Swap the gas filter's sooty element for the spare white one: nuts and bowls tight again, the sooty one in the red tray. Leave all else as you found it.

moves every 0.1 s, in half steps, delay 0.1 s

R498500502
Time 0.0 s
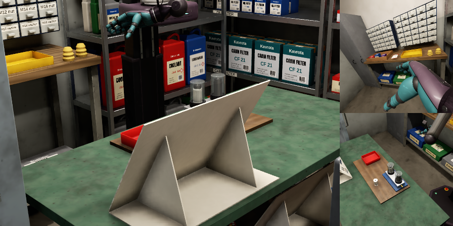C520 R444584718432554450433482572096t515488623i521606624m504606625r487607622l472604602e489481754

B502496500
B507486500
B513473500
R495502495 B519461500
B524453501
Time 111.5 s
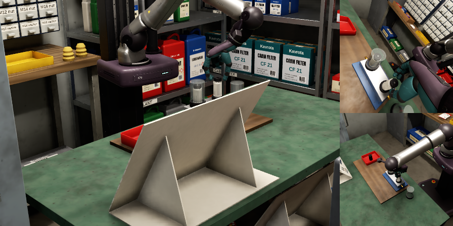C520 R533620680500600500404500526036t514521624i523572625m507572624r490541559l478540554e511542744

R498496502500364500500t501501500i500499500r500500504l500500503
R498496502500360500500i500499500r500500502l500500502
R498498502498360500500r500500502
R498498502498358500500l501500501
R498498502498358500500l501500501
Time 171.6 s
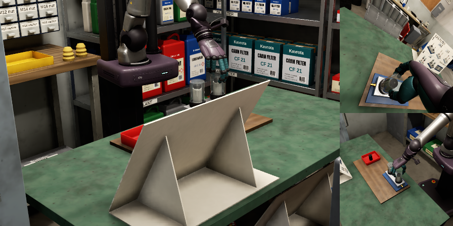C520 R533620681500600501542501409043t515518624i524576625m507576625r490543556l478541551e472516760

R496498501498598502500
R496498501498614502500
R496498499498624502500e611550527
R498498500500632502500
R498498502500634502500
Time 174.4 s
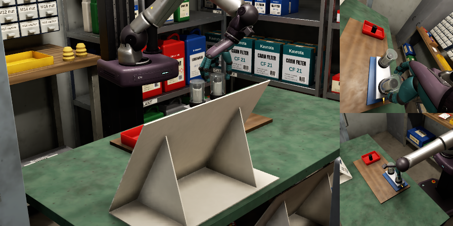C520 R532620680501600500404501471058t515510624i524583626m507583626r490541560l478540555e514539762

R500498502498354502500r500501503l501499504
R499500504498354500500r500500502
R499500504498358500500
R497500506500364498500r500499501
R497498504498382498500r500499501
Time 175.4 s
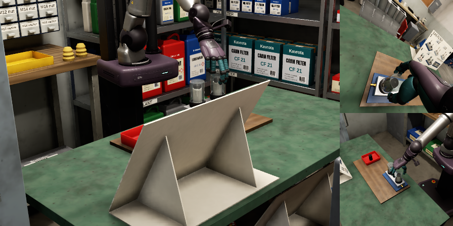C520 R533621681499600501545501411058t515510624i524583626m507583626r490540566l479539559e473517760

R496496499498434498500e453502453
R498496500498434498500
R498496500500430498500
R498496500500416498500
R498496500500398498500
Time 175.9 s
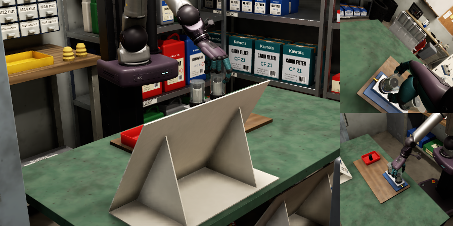C520 R532620681499600500581501442058t515510624i524583626m507583626r490540566l479539560e464517750

R500496500501380496500
R500496500501368496500
R498496500503360496500
R496498499502356498500
R494500499502356500500
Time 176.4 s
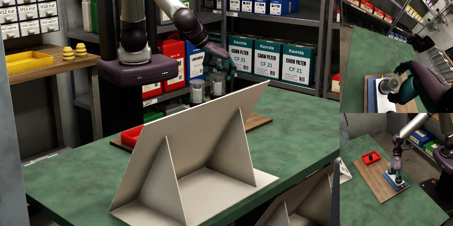C520 R533620681500600499598501521058t515510624i524583626m507583626r490540566l479539560e458524730

R494500501502356500500
R494502501502388502500
R494502499502434502500
hold
hold
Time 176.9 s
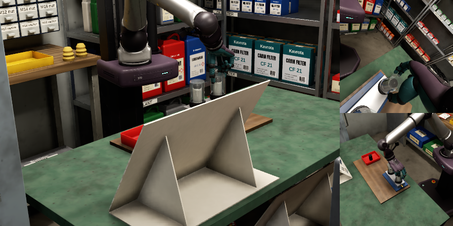C520 R532620680501600500547500588058t515510624i524583626m507583626r490540566l479539560e464538712

R498500502
hold
R500498502500498500500t500505500i500495500m500495500
R498498502500496500500
R498498502500494500500i500495500m500495500
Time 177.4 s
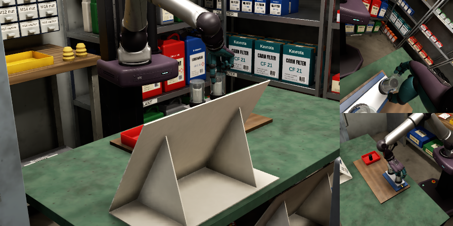C520 R532620680500600500543500590056t515511624i524582626m507582626r490540566l479539560e465539712

Rt500504500i500495500m500494500
Rt500504500i500494500m500494500
Rt500499500i500494500m500500499
R498500500498512500500t501506499i499497499m500497498
R498500500498552500500t501515498i499494499m500493498r500500497l500501498
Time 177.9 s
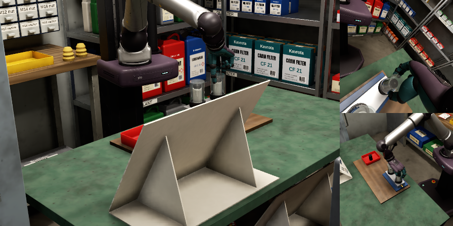C520 R532620681500600500541500591046t515515625i524576626m506577626r490540566l479539560e465539711

R498498500498594500500t502523496i498491498m500489498l501500497
R498498502500622500500i498490498r500500497l501500497
R498498502500634498500t501522495i498488498m499487497r500500497l501501497
R498498502500638498500r500500497l501500497
R498498500498640498500m500488497r500500497l500500498
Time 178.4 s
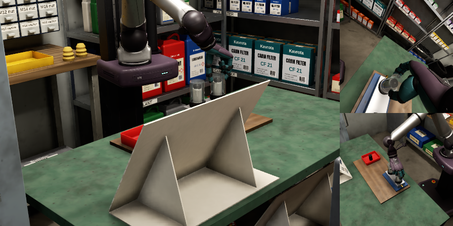C520 R532620681499600500586501551043t515517624i524575625m506576625r490540562l479539556e458529722

R496500499498640500500r500500497l500500498
R496500499498632500500
R496498499498610500500
R496498499498588500500r500501498l500501498
R496498501498572500500
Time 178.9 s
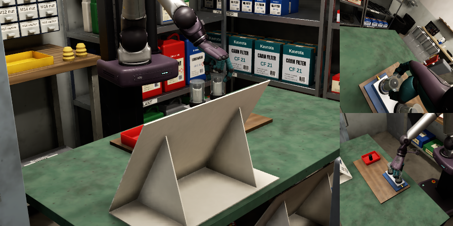C520 R533620681499600501592501460043t514517624i524575625m506576625r490540559l479540553e460518744

R496498501498566500500
R496498501500564500500r499501499l500501499
R496498501500564500500
R496500501500564500500e550502549
R496500501500564500500r500502499
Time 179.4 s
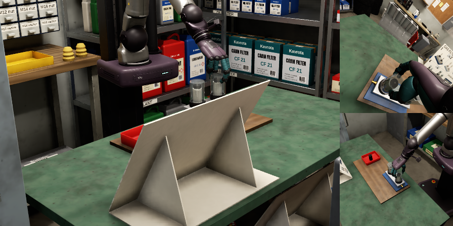C520 R533620681500600501561501421043t515517624i524575625m507576625r490541556l478541551e469516757

R496500501500572502500
R496500501500586502500
R496498501499600504500
R496498499497616504500
R496498499499628504500
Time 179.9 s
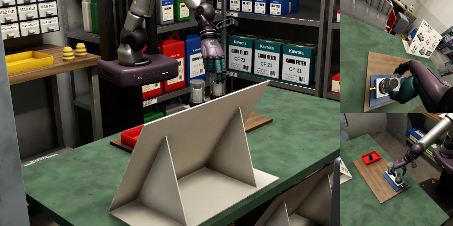C520 R533620681501600501511501401043t515518624i524575626m507576625r490543556l478541551e483519767

R496498501500634502500
R496498501500638502500
R496498501500638502500
R498498502500638502500
R497498504502630500500
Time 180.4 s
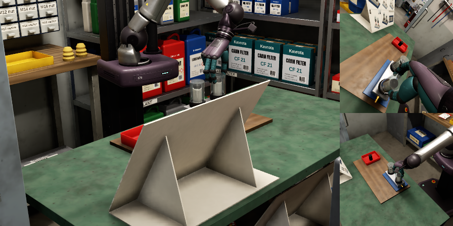C520 R532620680500600500426500433043t515517624i524575625m507575625r490543556l478541551e507532769

R497498504502618500500
R498498502502604500500
R498498502502594500500
R497498504502586498500t505522496
R497498504502576498500t508522496
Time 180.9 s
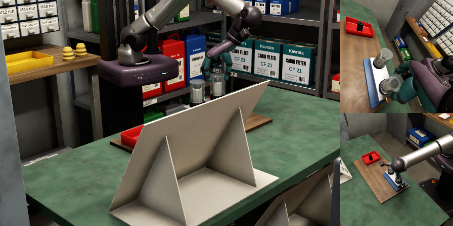C520 R532620680499600499401500510043t511517624i525574625m507576626r490543556l478541551e519547756

R497498504502552498500
Rt511523496m498488497
R498498502502512498500
Rt514523496
hold
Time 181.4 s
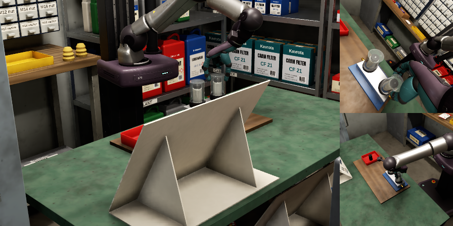C520 R532620681499600500409500542043t508517624i525574625m507576626r490543556l478541551e521551749

Rt515523496i497489498
hold
hold
R496498497t515523495i497488497
hold
Rt516523495
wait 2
R494496497t509512499i498494499m500494499
Rt499500500i500499500m500499500
Rt500498500i500502500m500502500
R496492499498500500500t501496500i500504500m500504500
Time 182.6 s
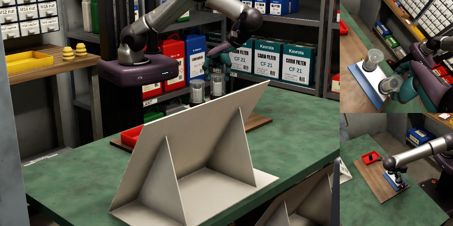C520 R532620681500600500410500543045t508516624i525575625m506576626r490543556l478541551e520551749

R498476500500486500500t503491500i500511500m500510500r500499502l500499501
R495454503498466500500t505478499i499520500m500522499r500497503l500498505
R490426508494438497500t504483500m500517499r500498506
R485406518489416494500t503490500r500499504
R470400535477406490500t502499501m501501500l501500502
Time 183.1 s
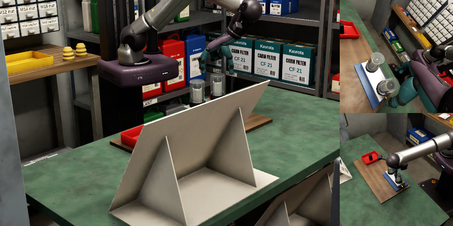C520 R532612681501600498402501522085t513496624i524596625m506597625r490540560l478539555e518547753

R455406551466404486500t501501500r500500502l501500502
R445420559460410485500t501501500
R445434559458418487500r500500502l500500502
R453452549461432489500r500500502l500500502
R467466537471448493500r500500502
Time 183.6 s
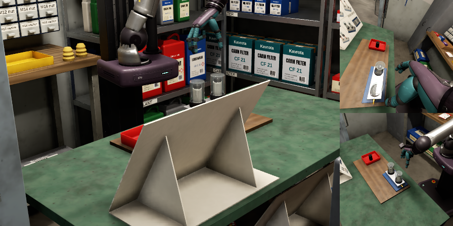C520 R524593690517596479409507458085t515497624i524597625m507597625r490540563l478539558e488521779

R479482525481466495500r500500502
R490492512
Rr500500501
hold
hold
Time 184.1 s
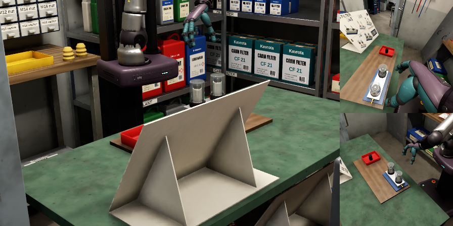C520 R521590694525593472420503441085t515497624i524597625m507597625r490540566l478539559e462514778

hold
hold
hold
hold
hold
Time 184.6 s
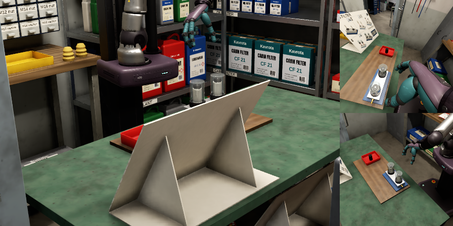C520 R521590694525593472419503441085t515497624i524597625m507597625r490540566l478539559e462514778

hold
hold
hold
hold
hold
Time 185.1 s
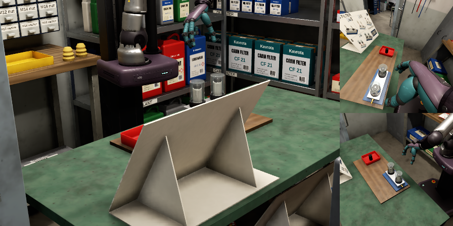C520 R521590694525593472419503441085t515497624i524597625m507597625r490540566l478539559e462514778

done
